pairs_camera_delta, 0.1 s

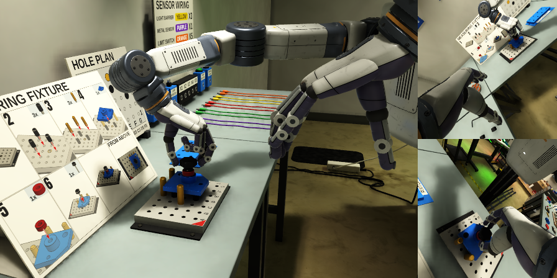R -44 44 829, 1 94 33, 99 -5 12, 40, tips 14 19 124, 24 74 126, 6 74 125, -10 40 66, -21 39 60. L 144 15 448, 0 94 33, 91 14 -40, 96, tips 15 12 123, 21 -106 124, 4 -106 125, -13 -107 122, -28 -104 102. Base. Camera 415, -1 -94 -33

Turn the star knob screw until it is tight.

R: position x=+0 y=+0 z=+0 rotation rx=+0.2 ry=+0.0 rz=+0.2 grip=-2 thumb thumb_x=+1 thumb_y=+3 thumb_z=+0 index index_x=+0 index_y=-4 index_z=+0 middle middle_x=+0 middle_y=-2 middle_z=+0 ring ring_x=+0 ring_y=+0 ring_z=+0 little little_x=+0 little_y=+0 little_z=+0 | L: position x=+0 y=+0 z=+0 | base forward=+0 left=+0 turn_left=+0.0
